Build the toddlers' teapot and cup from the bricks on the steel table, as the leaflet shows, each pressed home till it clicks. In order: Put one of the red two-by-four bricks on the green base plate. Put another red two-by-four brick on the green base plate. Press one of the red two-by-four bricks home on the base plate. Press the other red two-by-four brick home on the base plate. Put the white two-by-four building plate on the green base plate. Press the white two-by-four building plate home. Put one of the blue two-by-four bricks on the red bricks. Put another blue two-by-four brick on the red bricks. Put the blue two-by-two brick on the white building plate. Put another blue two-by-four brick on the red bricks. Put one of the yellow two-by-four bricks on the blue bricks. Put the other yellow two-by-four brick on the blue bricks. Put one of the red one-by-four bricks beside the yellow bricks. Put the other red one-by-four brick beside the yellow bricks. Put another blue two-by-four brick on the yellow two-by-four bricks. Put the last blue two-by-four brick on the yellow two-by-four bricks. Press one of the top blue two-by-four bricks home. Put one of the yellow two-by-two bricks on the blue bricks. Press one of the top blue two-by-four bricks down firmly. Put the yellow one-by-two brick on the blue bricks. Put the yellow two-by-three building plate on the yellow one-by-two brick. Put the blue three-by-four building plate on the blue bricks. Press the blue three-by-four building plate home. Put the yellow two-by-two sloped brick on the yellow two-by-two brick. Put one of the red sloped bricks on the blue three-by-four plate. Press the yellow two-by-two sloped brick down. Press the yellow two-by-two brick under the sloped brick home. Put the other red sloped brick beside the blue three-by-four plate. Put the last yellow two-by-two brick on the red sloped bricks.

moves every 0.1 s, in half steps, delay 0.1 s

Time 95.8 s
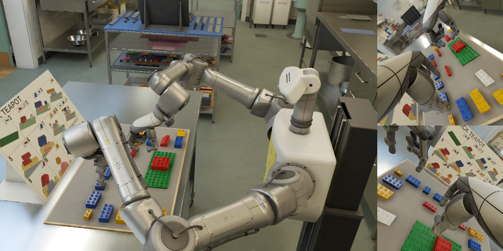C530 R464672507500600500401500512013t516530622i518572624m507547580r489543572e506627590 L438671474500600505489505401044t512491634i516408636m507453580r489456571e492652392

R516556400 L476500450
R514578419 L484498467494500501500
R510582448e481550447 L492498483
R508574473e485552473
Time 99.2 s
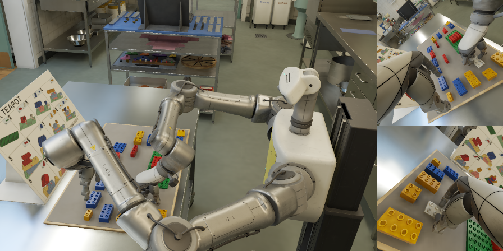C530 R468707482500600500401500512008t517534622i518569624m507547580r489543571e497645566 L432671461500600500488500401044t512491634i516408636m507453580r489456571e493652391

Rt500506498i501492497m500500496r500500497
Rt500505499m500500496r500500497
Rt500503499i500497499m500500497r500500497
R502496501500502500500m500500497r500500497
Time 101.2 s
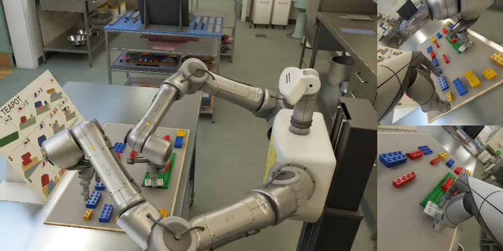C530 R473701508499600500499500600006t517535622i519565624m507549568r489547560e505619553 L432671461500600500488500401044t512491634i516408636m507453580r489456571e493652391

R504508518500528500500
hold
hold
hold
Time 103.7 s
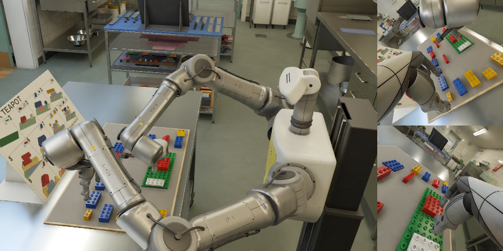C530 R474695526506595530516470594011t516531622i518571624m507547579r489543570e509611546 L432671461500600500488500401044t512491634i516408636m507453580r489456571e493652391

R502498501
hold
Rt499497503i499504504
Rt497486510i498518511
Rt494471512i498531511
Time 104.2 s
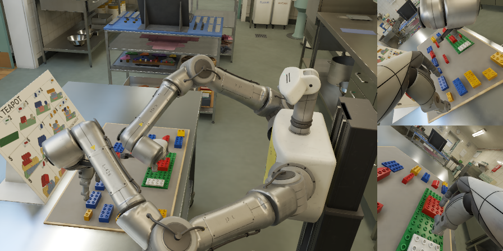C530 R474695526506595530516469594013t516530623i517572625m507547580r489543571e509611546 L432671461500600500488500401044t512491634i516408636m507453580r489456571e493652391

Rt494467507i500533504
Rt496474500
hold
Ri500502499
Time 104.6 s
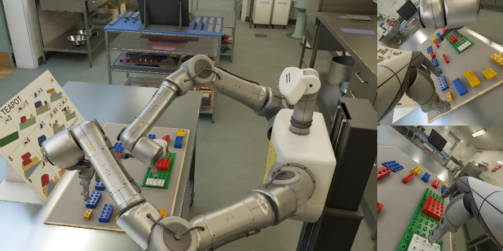C530 R474695526506595530516469594067t509495634i516610635m507547580r489543571e509611546 L432671461500600500488500401044t512491634i516408636m507453580r489456571e493652391

hold
Ri500501500
hold
hold
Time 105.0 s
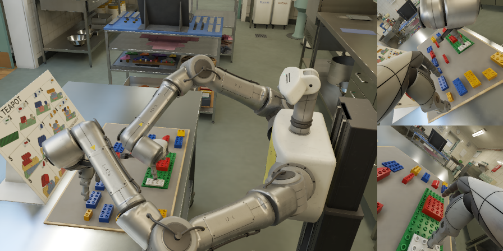C530 R474695526506595530516469594073t509490633i516612634m507547580r489543571e509611546 L432671461500600500488500401044t512491634i516408636m507453580r489456571e493652391

hold
R502504501
R502512501
R502520501
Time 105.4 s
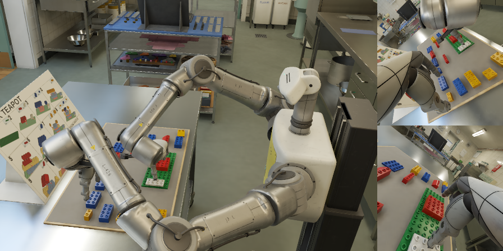C530 R474696526506595530516469594073t509490633i516612634m507547580r489543571e509612546 L432671461500600500488500401044t512491634i516408636m507453580r489456571e493652391

R502526501
R503526503
R503532505
Rt500498500
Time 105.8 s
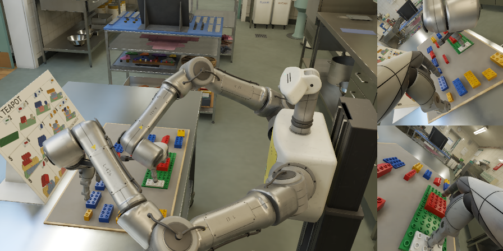C530 R474698525505596528516472594072t509491633i516612634m507547580r489543571e508613546 L432671461500600500488500401044t512491634i516408636m507453580r489456571e493652391

R501526504
hold
Rt500497499
R503520503t500499500i500498501 L503498505t499503500i500497500
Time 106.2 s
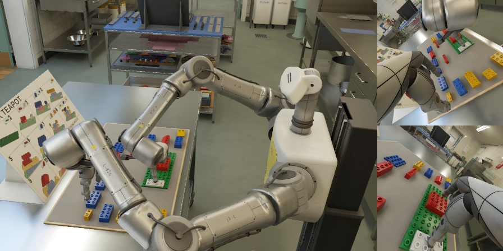C530 R474699525505597525516474595071t509492634i516612634m507547580r489543571e508613548 L432671461500600500488500401044t512491634i516408636m507453580r489456571e493652392

R503500503506500499500t500503500i500495501 L519500526t499506500i500493500
R503478505502500500500t501506500i500492501 L535510545500498500500t498509500i500491500e503502495
R501462522500498500500t502509500i500492500e519464502 L538548547500496500500t498509500i500491500
R498454546496498501500t502510500i500495499e525450519 L533586535
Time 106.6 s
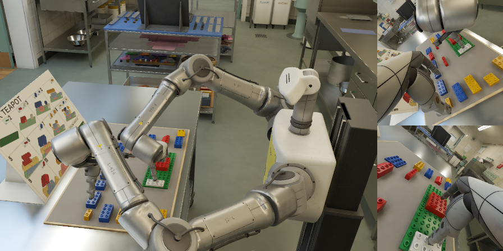C530 R474697526505597524516476596061t510497634i516602637m507547580r489543571e508612549 L436674467500600500489500401056t510499634i516399636m507453580r489456571e493652391

R490468580492496502500t502510500e518460561 L521598520500498500500
R479486614488496501500t501505500i500496499e513474600 L509586510500496500500
R476498633486496501500t501505500 L503564505
R478498635484496504500i500496500e517496627 L503542503
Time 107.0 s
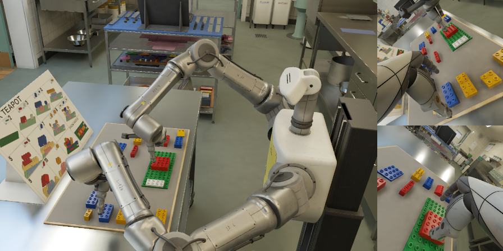C530 R470692544504598517513483598048t511507634i516596636m507547580r489543571e513603562 L439692471500600500492500400063t510503634i516395636m507453580r489456571e495660388

R482496632484494504500t500503500 L504520501
R481498628486494503500t500509500i500491500m500500498r500500498
R482502617488496503500t500500501i500501500m500501500r500500501
R484508600488496503500t500498500i500501500r500500501
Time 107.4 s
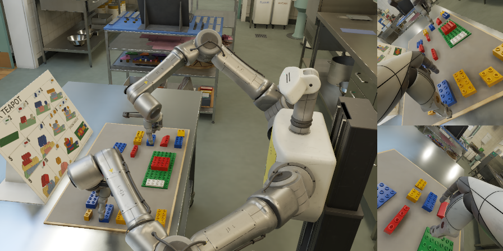C530 R465692571502600506509494599038t512513634i516589636m507547579r489543570e519601588 L440696471500600500492500400063t510503634i516395636m507453580r489456571e496663387

R491518568492498502500m500500501r500500501
R496526536494498501500 L502498500
R498518511t500499500
R500506502
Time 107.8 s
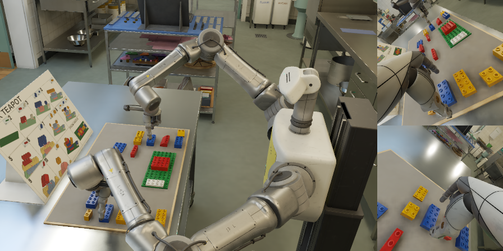C530 R463696583501600500508500600044t512510634i516592636m507547580r489543572e523605601 L439697471500600500492500400063t510503634i516395636m507453580r489456571e496663387

hold
hold
L502516501500500502500
L502532501t500497500i500504500
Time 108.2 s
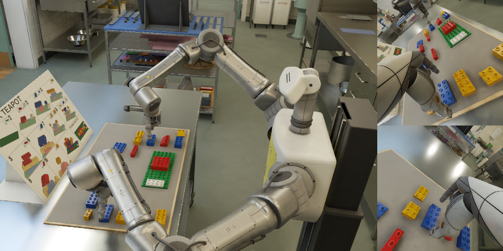C530 R463696583501600500508500600044t512509634i516592636m507547580r489543572e523605601 L439697471500600500492500400063t510503634i516395636m507453580r489456571e496663387

L502534501t501493500i500507500
L502524501t501491500i500509500
L502512501t501491500i500509500
Lt501491500i500510500
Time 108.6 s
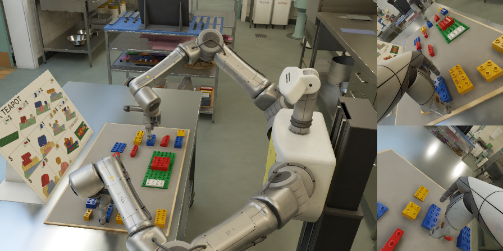C530 R463696583501600500508500600044t512509634i516592636m507547580r489543572e523605601 L439703471500600500492500400050t511495634i516404636m507453580r489456571e496666386

Lt501491500i500508500
Lt500494500i501505500m500500499
Lt501482498i502517498m500500497r500500497
Lt502471494i503529494m500500496
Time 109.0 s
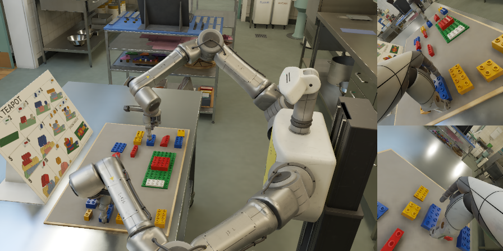C530 R463696583501600500508500600044t512509634i516592636m507547580r489543572e522605601 L439704471500600500492500400039t512488634i516411636m507453579r489456571e496666386

Lt502469493i503531493r500500497
L503492503500498500500t502469494i502531493m500500497r500500497
L506472509500486500500t502472495i502527495m500500497r500500497
L512450518500472500500t502476496i502523496m500500497r500500497
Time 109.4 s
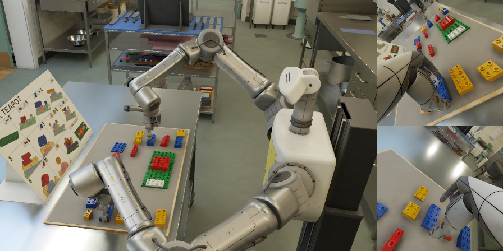C530 R463696583501600500508500600044t512509634i516592636m507547580r489543572e522605601 L439703471500600500494500400037t513486634i516413635m507453575r489456566e496666386

R504498501 L528448539500458500500t501480497i502519497m500500497r500499497
L541460562500450500500t501483498i501517498m500500497r500499497
L549476577500446502500t501484498i501515498m500500497r500499497
L550490583500446502500t501485498m500499497
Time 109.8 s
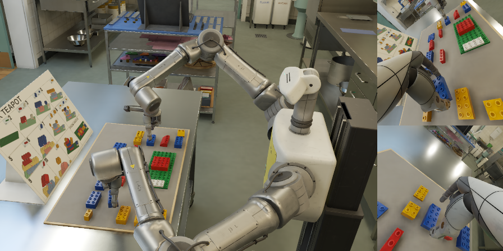C530 R463696583501600500508500600044t512509634i516592636m507547580r489543572e523605601 L445693480500600499525499403038t512487634i517413635m507453571r489455562e498661385

L553498584502446501500t501485498i501514498r500499498
L553500584502446500500t501485498i501515498
L555500584502446500500t501484498i501516498r500499499
L553498584500446502500t501483498
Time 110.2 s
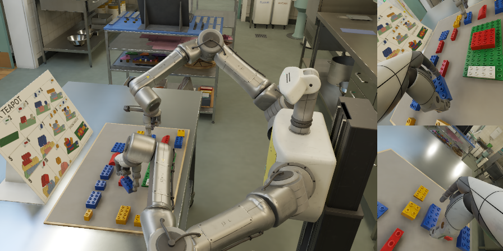C530 R463696583501600500508500600044t512509634i516592636m507547580r489543572e522605601 L455693498500600500560500420038t512487634i517413635m507452568r489454560e492661391

L553498584500446502500t501483498i501517498
L553498584500446500500t501483498
L552500582500446500500t501483498
L552500580500446500500t501483498e460484637
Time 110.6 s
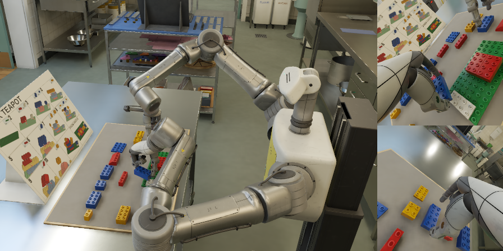C530 R463696583501600500508500600044t512509634i516592636m507547580r489543572e522605601 L466693515500600500586501449038t512487634i516413635m507452568r489453560e482663411

L548500575500450500500t501483498e472458626
L542500566498458500500t501483498e485434612
L532504548498468500500t501483498e495436583
L521512528500478500500t501483498e500460551
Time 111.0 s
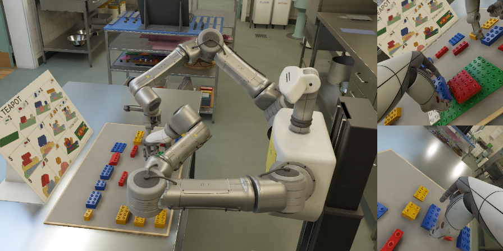C530 R463696583501600500508500600044t512509634i516592636m507547580r489543572e522605601 L475694530499600500598501481038t512487634i516413635m507452568r489453560e475655437

L509508512500488500500t501483498e502476526
Re496502493 Lt501483498e500492508
Lt501483498
Lt501483498
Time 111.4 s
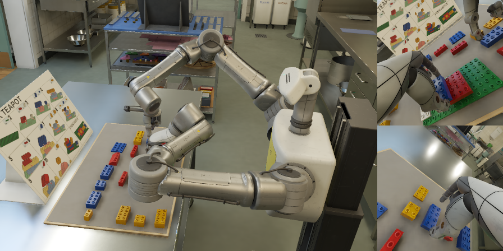C530 R463696583501600500508500600044t512509634i516592636m507547580r489543572e523605601 L476695533499600500599501488038t512487634i516413635m507452568r489453560e475649445

Lt501483498
Lt501483498
L501498498t501483498
L501498496t501483498
Lt501483498
Lt501483498
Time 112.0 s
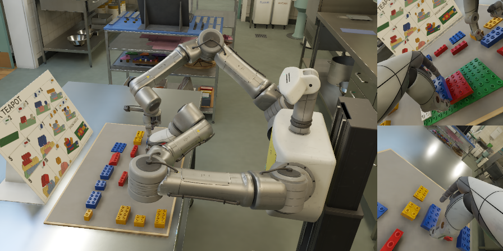C530 R463696583501600500508500600044t512509634i516592636m507547580r489543572e523605601 L476695533499600500599501488038t512487634i516413635m507452568r489453560e475649444

Lt501483498
Lt501483498
R502508500500500502500 L501500498500498500500t501483498
R502522500 L501504498t501483498e502488501
R504532499500502502500 L502506500498498500500t501483498e503480503
R504530499 L502506500t501483498e503480503
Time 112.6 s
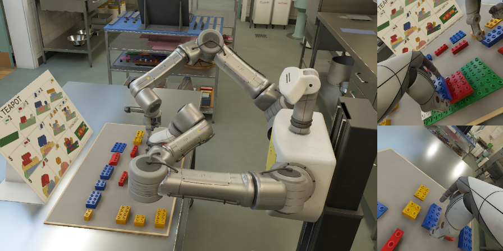C530 R463699583500600500508500600044t512509634i516592636m507547580r489543572e522606601 L476696532499600500599501489038t512487634i516413635m507452568r489453560e476648444

R502520500 L502504500t501483498e500492498
Lt501483498i501516498e499498496
Lt501483498
Lt501483498
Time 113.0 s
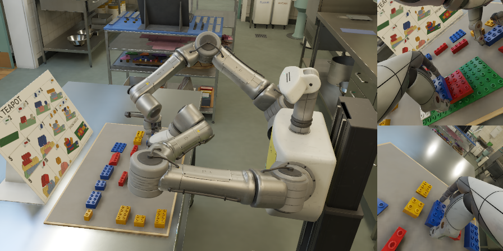C530 R463703583500600500509500600044t512509634i516592636m507547580r489543572e520608600 L476697532499600499599501489038t512487634i516413635m507452568r489453560e476645445

R502498500 Lt501483498
Lt501483498
Lt501483498
R501498498 Lt501483498
Lt501483498
Lt501483498
Lt501483498
R501500498 Lt501483498
L501502498t501480498i502520498
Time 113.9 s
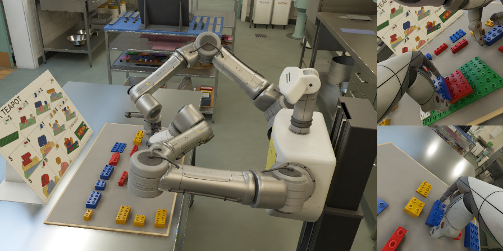C530 R463703583500600500509500600044t512509634i516592636m507547580r489543572e520608600 L476697532499600499599501489038t512487634i516413635m507452568r489453560e476645445

Rt501503500i500496500 L501506498t502472496i503527495
L502510500t502471495i503528494
Ri500496500 L502514500t502470495i502529494
Rt501503500i500497500 L502516500t502471495
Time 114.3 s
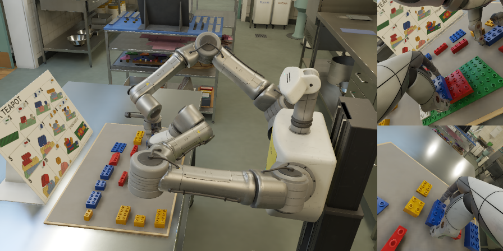C530 R463703583500600500508500600041t512511634i516589636m507547580r489543572e520608600 L476697532499600499599501490038t513487634i517413635m507452568r489453560e476645444

R500498500t500505500i500494500m500500499r500500499 Lt502471495i503527495
Rt501518498i502482497m500500497r500500497 L501512498t502471495
Rt502530495i503470494m500500496r500500497 Lt502472495i503527495
Rt502532494i503470493r500500497 Lt502472495
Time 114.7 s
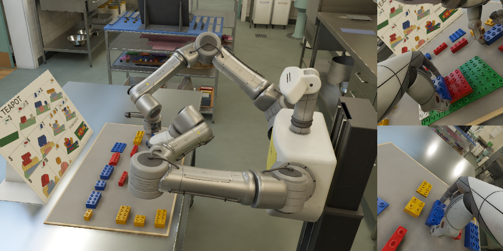C530 R463703583500600500509500600038t512512634i517586635m507547578r489543569e520608600 L476698532499600499599501490038t513487634i517413635m507452568r489453560e476646445

Rt502529495i502473494m500500497r500500497 Lt501479497i501520497
Rt502526496i502475495m500500497r500500497 L501504498t500493500i500507500
Rt501523496i501477496m500500497r500500497 L501500498t500501500i501500500
Rt501522497i501479497m500500497r500501497 L501498498i501499500
Rt501520497i501481497m500500497r500501497
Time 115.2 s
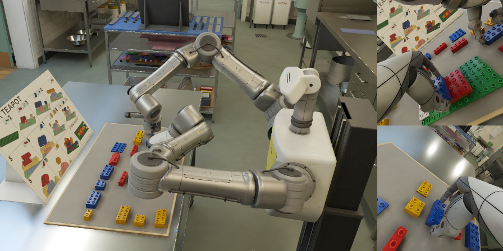C530 R463704583500600500509500600038t512513634i517586635m507547574r489544565e520608600 L476698532499600499599501490040t512488634i516412635m507452568r489453560e476645445

Rt501519498i502482498m500500497r500501497 Lt500500501i500499500
Rt501518498i502483498m500500497 L504492499t500502500i500497500
Rt501517498m500501497r500501498 L500470498502508500500t500503500i500496500
R503494497500496500500t501517498i501483498 L492448494502520500500
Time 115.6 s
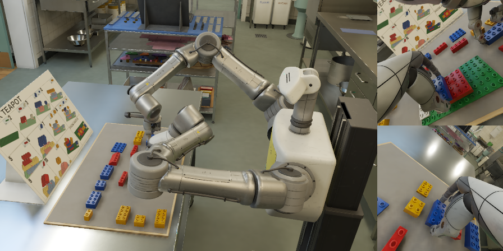C530 R463703583500600500508500600038t512513634i517587635m507547570r489545561e520608600 L476697532499600499599501490042t512490634i517410635m507452568r489453560e476645445

R506474492500480500500t501517498r500502499 L474442484500536500500t500501500i500498500m500501505r500502505
R508454484500462502500t501517498 L454450472500548500500m500500506e512486413
R513450466500450502500t501517498 L438470463500554500500i499499500m500500507r500501507e516500400
R517460451502446500500t501517498 L431486459502556500500m500500506r500501506e518518399
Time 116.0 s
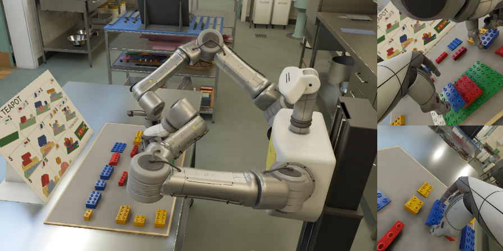C530 R464699582499600500494500600039t512513634i517587635m507548568r489547560e524604602 L471687530499600499594500467046t512492634i517407635m507453572r489455564e478641433

R517476443502444500500t501517498 L426496458502556500500m500501505r500501505
R518488436500444500500t501517498 L424500456502556500500r500501503
R520494436498444500500t501517498 L424500458502556500500m500500502
R522496435498444500500t501517498 L424500458502554500500r500500501
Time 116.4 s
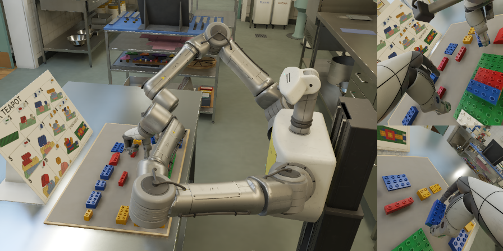C530 R467694570499600501456499590039t512513634i517587635m507548568r489547560e529598602 L456685521500600499573499432046t512492634i516406635m507453579r489457570e482644415

R522500437500444500500t501517498e508490498 L427500460502554500500
R522500437500444500500t501517498e506492499 L427500460502554500500
R522498437500444500500t501517498e505496503 L427504460500554502500
R522498437498444499500t501517498e504500507 L429512461500554502500
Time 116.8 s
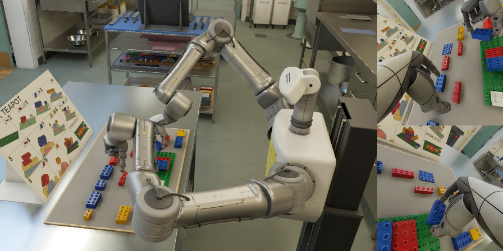C530 R471693557499600501423499564039t512513634i517587635m507548568r489547560e531596601 L440686513500600500541500409046t512492634i516406635m507453580r489457571e484646409

R520498438498444499500t501517498e502502508 L441532469500554500500
R519500440498446500500t501517498e500506508 L456544478500550500500
R518508453498454500500t501517498e496512507 L476546487500538500500
R513512466498466500500t501517498 L491536496500524500500
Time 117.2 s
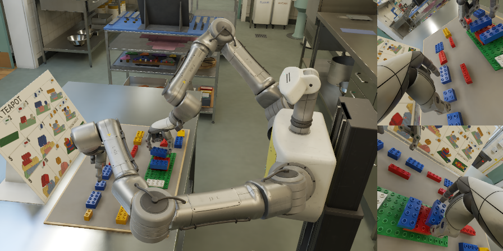C530 R475693543499600500404499528039t512513634i517587635m507548568r489547560e531595602 L427692506501600500504500400046t512492634i516406635m507453580r489457571e481652414

R508508484498480500500t501517498 L500518500500512502500
Rt501517498
R502500500t501517498
Rt501517498 L502498500498500500500
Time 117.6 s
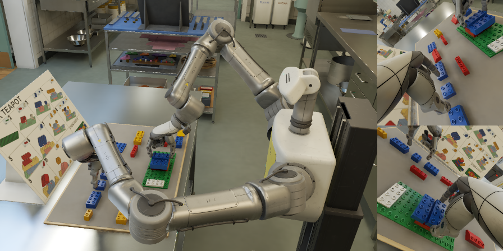C530 R477695539499600500401499512039t512513634i517587635m507548568r489547560e531596603 L426697505500600501492501400046t512492634i516406635m507453580r489457571e480656416

Rt501517498
Rt501517498
Rt501517498 Lt500499500i500503500
R502500500500502500500t501517498 Lt500496500i500506500
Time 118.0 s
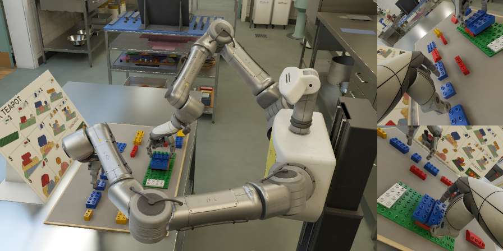C530 R477695539499600500401499512039t512513634i517587635m507548568r489547560e531597603 L426697505500600500492500400046t512492634i516406635m507453580r489457571e480656417

R501500496t501517498 Lt501493500i500509500
R501502496500502500500t501517498 Lt501490500i500510500
Rt501517498 Lt501490500i500505500
R502504501t501517498 Lt501492500i500505500
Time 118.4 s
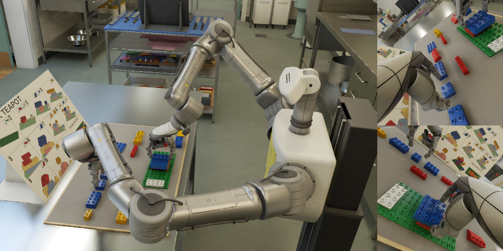C530 R476696538499600500401499513039t512513634i517587635m507548568r489547560e530597602 L426697505500600500492500400032t513483634i516417635m507453580r489457571e480655417

R502504501t501517498 Lt499501500i500504500
R502504500t501517498 Lt500492499i502515498m500500498r500500498
Rt501518498 Lt500501500i500501500m499500500r500500501
Rt501518498 Lt500501500i500499500m500500501r500500501
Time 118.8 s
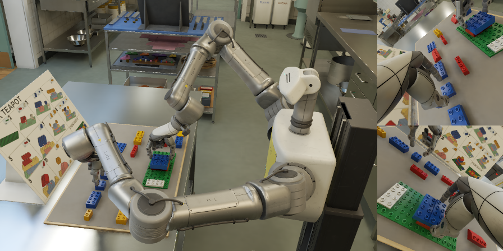C530 R476697538499600500401499513039t512513634i517587635m507548568r489547560e530597602 L426697505500600500492500400020t514476634i517427634m507453579r489457570e480655417

Rt501518498 Lt500501500i499494501r500500501
R502502500t501522498i501479497 L502500500t500499500
R502510500t503532494i503469493 L502514501
R502518500t503534493i503467492 L502528501
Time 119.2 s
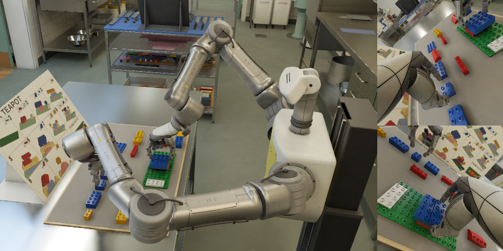C530 R476697538499600500401499513038t512513634i516587635m507548568r489547560e530597602 L426697505500600500492500400024t514478634i516422635m507453580r489457572e480656417

R502524501t503534493 L500532502
R502528501t503535493 L500528502
Rt503534493i504467492 L500516502
Rt503533494i504468493
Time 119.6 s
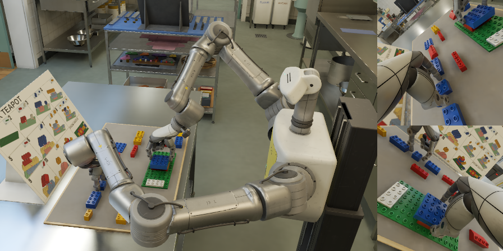C530 R476698538499600499401499513038t512513634i516586635m507548568r489547560e528598601 L426703505500600500492500400024t514477634i516421635m507453580r489457572e480659417

R502520501t502533494i504469493
Rt503532494
Rt503532494
Rt503532494
Rt502532494 L500498502
Rt502532494 L499498502
Rt502532494
Rt502532494
